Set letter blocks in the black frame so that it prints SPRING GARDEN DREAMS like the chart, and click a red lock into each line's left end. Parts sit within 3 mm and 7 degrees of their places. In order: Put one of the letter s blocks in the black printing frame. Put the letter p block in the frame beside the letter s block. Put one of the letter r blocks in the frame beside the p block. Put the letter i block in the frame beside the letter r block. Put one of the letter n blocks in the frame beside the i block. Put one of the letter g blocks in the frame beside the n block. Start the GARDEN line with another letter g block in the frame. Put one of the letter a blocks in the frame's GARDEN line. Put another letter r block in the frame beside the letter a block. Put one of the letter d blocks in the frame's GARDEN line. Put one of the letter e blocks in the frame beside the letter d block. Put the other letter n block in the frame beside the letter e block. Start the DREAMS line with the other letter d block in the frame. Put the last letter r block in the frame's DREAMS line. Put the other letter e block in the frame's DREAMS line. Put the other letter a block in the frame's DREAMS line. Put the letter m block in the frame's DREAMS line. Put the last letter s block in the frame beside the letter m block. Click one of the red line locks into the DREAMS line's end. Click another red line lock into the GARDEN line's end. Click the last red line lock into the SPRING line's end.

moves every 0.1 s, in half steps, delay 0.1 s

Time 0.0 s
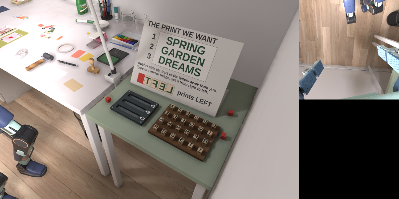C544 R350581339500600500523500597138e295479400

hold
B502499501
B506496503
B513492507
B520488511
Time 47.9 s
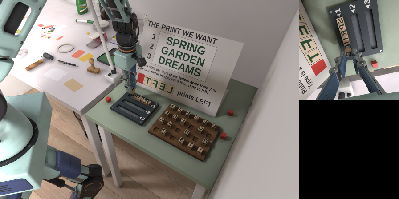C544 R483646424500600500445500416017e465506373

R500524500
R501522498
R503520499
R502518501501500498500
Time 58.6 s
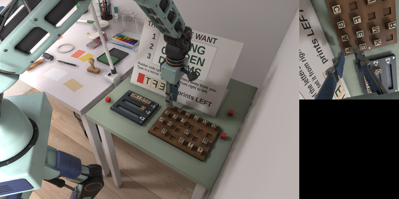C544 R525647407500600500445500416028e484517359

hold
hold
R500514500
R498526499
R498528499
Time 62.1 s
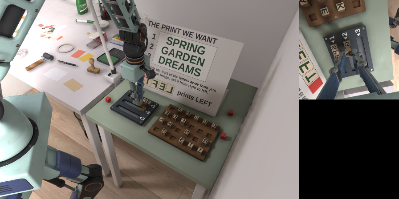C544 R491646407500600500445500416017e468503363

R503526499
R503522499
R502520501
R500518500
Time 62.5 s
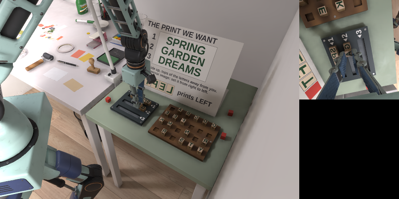C544 R491651407500600500445500416017e470506365

R501512498
R501508498
hold
hold
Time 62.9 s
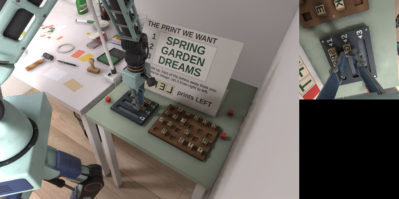C544 R491653406500600500445500416017e472508366

hold
R500500500500500500511
hold
hold
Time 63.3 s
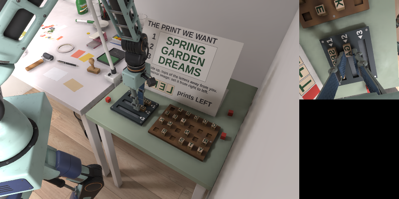C544 R491653406500600500445500416024e472508366

hold
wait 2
R500486500
R501474498
R503468495
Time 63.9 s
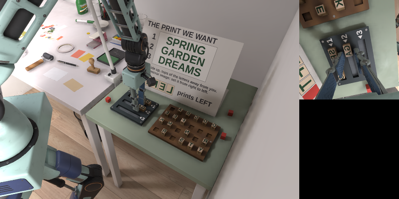C544 R491652406500600500445500416028e471507366

R508472488
R520482474
R533494458e509494473
R548500437e517498464
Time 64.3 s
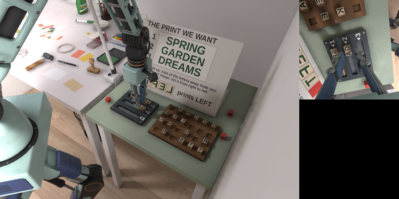C544 R494647404500600500446500416028e470504361

R558502422
R562500415
R561500417
R552502430
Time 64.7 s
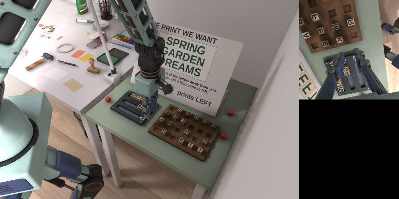C544 R505647388500600500446500416028e475503351

R542502445
R526504466
R514504482
R505502494
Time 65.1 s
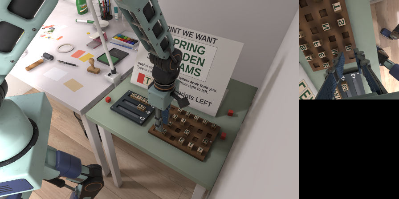C544 R515647376500600501445500416028e479505342

hold
hold
R500500500
R500502500
R500514500
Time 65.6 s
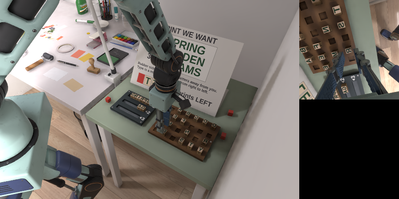C544 R515647375500600500446500416028e479505342

R500526500
R500528500
R500522500
R500512500
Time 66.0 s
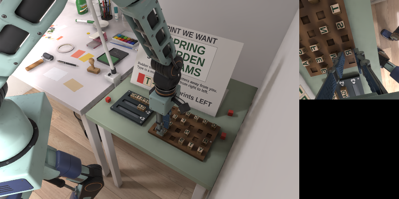C544 R515652375500600500445500416028e481508343

R500506500
hold
hold
R500500500500500500472
hold
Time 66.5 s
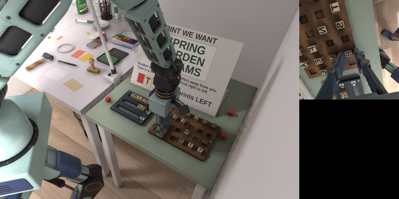C544 R515654375500600500445500416028e482509344

hold
hold
hold
hold
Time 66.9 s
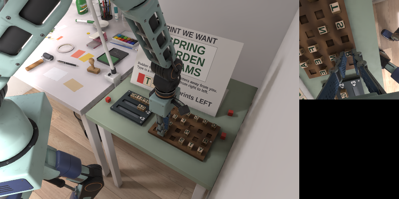C544 R515654375500600500446500416017e482509344

hold
hold
R500484500
R499468502
R495458506
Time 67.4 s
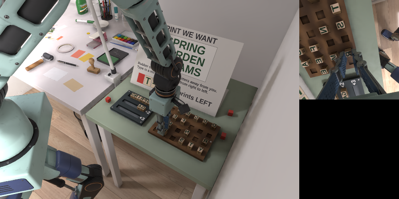C544 R516651375500600500445500416017e481508344

R489458512
R476470528
R462484548
R447496567
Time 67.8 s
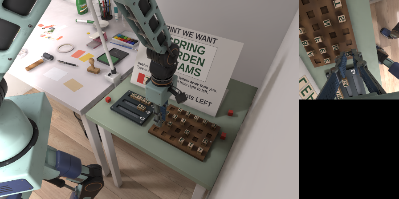C544 R512644380500600500445500416017e476503343

R435500581
R427500589
R428500587
R439502574
